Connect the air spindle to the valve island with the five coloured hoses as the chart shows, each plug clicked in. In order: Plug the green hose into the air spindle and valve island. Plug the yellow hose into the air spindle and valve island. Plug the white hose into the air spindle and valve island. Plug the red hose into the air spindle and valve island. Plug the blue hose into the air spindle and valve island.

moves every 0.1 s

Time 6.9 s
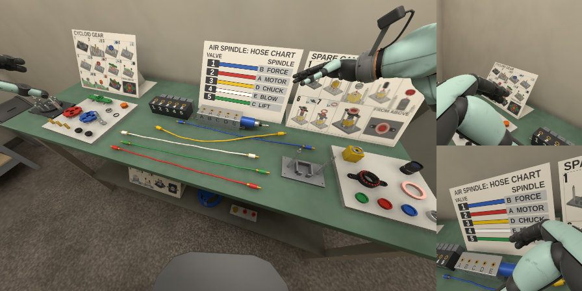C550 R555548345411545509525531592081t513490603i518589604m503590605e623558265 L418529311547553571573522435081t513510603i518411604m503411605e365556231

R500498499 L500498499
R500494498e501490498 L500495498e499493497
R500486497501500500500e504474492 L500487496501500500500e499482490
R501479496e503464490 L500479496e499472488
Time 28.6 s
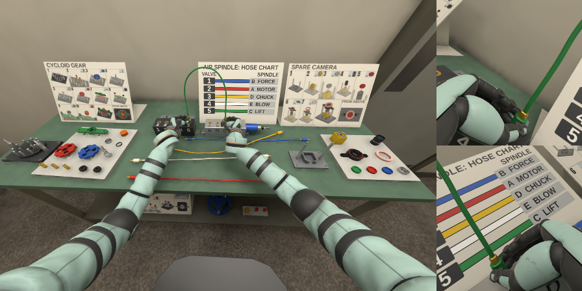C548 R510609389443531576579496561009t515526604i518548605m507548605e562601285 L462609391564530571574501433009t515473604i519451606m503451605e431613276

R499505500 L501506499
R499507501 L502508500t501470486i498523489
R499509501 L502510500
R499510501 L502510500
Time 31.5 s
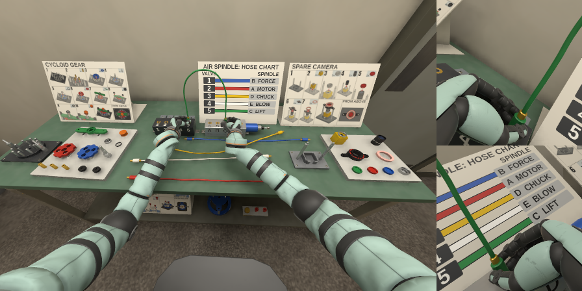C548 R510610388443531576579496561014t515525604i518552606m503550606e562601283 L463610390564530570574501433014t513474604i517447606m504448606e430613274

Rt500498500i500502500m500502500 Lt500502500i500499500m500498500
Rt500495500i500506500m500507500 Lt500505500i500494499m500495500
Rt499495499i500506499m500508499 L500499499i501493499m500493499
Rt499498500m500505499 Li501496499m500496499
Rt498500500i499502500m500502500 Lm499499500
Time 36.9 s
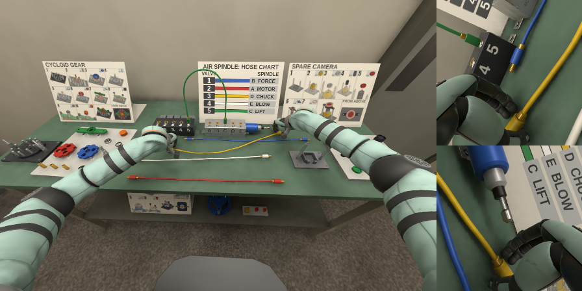C548 R576626385522597514461495592027t512520604i518559606m503559605e598570289 L446626359476596510478505403026t512480604i518441605m503441605e397589280

Rt500505500i500494500m500495500 Lt500496500i500506500m500505500
Ri500493500m500495500 Lm500505500
Rt500504500i500493500m500494500 Lt501496500i500506500m500506500
Rt500504500i500493500m500494500 L499499499t501496500i500506500m500506500
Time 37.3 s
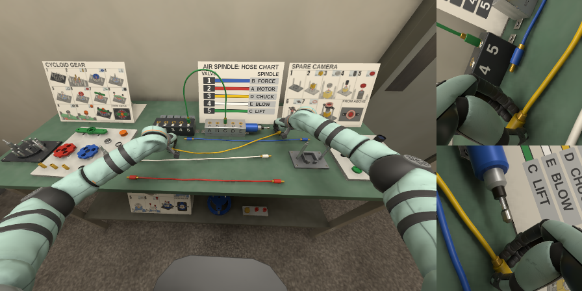C548 R576626385522597515461495592016t512524604i518553606m503553606e598570289 L446626359476596511478505403018t512476604i518446606m503446606e397589280

Rt500504500i500493499m500494500 Li500506500m500506500
Rt501500500m500499500 Lt500496500i500507499m500506499
Rt501507498i500494498m500498499 Lt500497500i500504499m500502499
Rt502515495i499490496m501496497 Lt501490497i500507497m500503498
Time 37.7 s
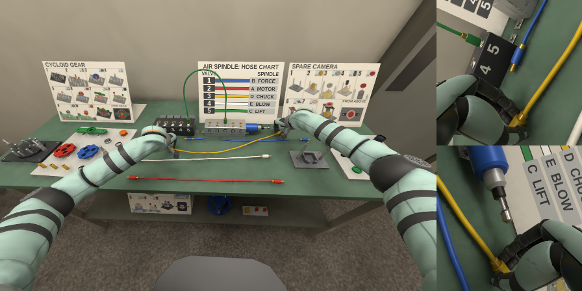C548 R576626385522597515461495592013t512524605i518549606m503550606e598570289 L446626359476596511478505403012t513475605i518450606m503451606e397589280

Rt502520493i499487495m501494497 Lt502482493i499511495m501505497
Lt502481493i499512495
Rt501514496i500490497m500496499 Lt501484495i499510496
Rt502515495i500489496m500495498 Lt501488496i500508497m500504498
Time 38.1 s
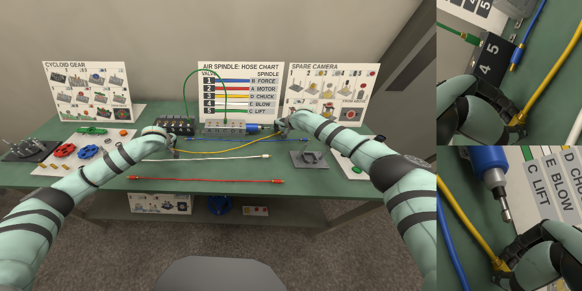C548 R576626385522597515461495592011t512526604i518549606m504549605e598570289 L446626359476596511478505403010t513474604i517451605m504451605e397589280

Rt502517494i499488495
Rt502519493i499487494m500494497
R500499498 L500499499500499499500
R501497495498500502500t502514496i500490497m500496499 L499497499498499497500t501486495i500509496
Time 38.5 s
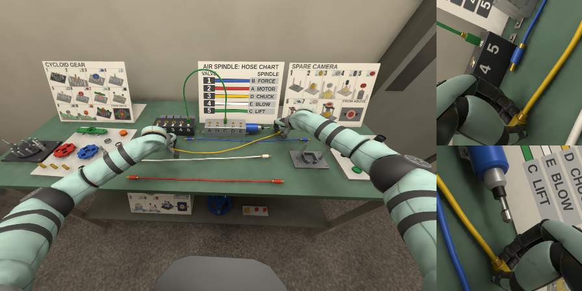C548 R576626385522597515461495592010t512526604i518548606m504549605e598570289 L446626359476597510479505402011t513474604i518451605m504451605e397589280

R502494491495501505500 L498494500496500494500t501487496i500508497
R503491488492503508500m500496498 L496490501494499491500
R503489485491505510500i498490496e506491498 L495489501493497488500
R504488484491508512500m500495498 L495489500493496487500
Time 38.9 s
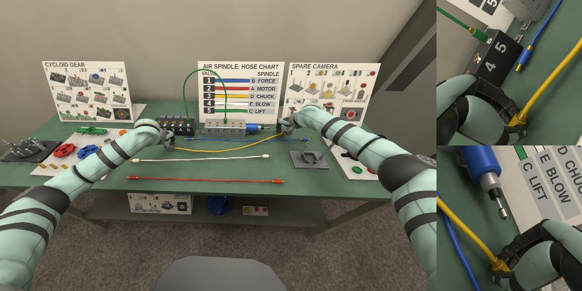C548 R577624380511599504466501594011t513526604i518548606m503549605e602568287 L445624359489599502481499402011t513474604i518451605m503451605e395587280

R503489484491510512500t502517494i498488495m500495498 L495490500493495488500
R501491484492511512500t502519494i499487495m500494498 L496491501494494488500
R499493485493512511500t502517494i500488495m500495498 L497492502494493488500
R496494485494513511500t502515495i500490496m500496498 L498493502495493488500
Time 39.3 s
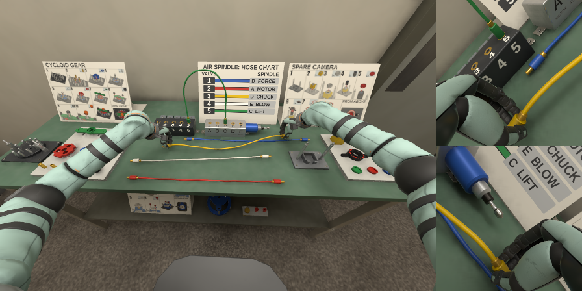C548 R577620373493599491482507598011t513526604i517549606m503549605e606566284 L443620360508599491489492401011t513474604i518451605m503451605e394585280

R495493485496514512500t502514495 L497493502497492488500
R494492485499514512500t502515495 L497493501499492488500
R492492485501513512500t502514496 L497493501501492489500
R489493486502513512500t502515495 L497492502502491488500
